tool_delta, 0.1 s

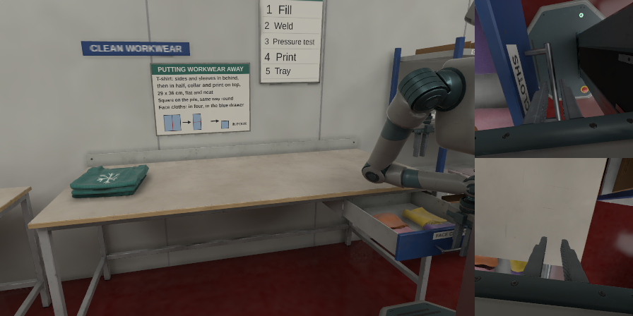R 943 368 1474, -1 100 0, 98 1 21, 29. L 820 615 967, -2 100 6, 21 6 -98, 23. Base. Camera 1285, 0 24 97, 100 2 0

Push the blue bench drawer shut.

R500500500 L500500504501501500500 B500500500
